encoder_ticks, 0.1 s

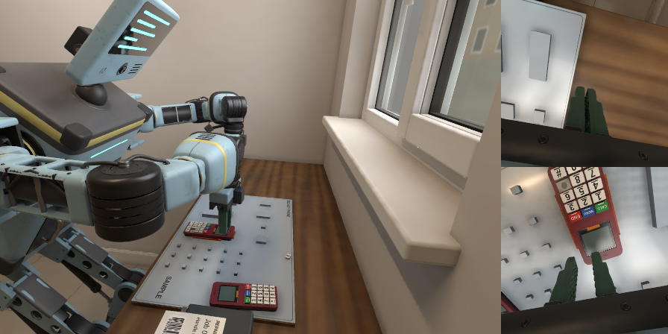R joints 128 19 -92 98 -87 88 -93, 496 -34 55, -1 0 -100, 13 99 0, 21. L joints 123 57 -76 117 95 -102 59, 463 271 113, 0 0 -100, 2 100 0, 3. Torso joints 280. Base. Camera 613 -682 460, -8 94 -34, 99 10 4
3502,2262,999,3162,1056,3052,988,21,3451,2701,1183,3382,3131,892,2721,3,280,0,0,2048

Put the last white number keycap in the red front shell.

3496,2248,1000,3009,1055,3058,900,21,3451,2701,1184,3381,3131,892,2720,6,280,0,0,2048
